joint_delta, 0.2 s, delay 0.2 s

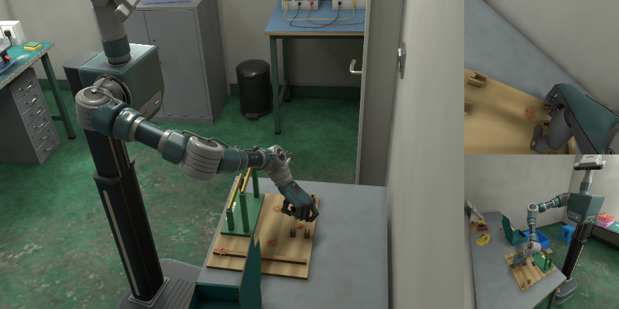R joints 75 5 -117 74 43 -72 97, 578 39 825, -5 -20 -98, 99 -16 -1, 29, tips 16 17 107, 16 77 107, 6 43 74, -10 41 66, -21 39 59. Torso joints 783. Base. Camera 956 -1072 1938, -38 72 -58, 91 40 -10

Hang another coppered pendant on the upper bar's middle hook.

R471498492470461551500501t500499500i500500500m500500500r500500500l500500500
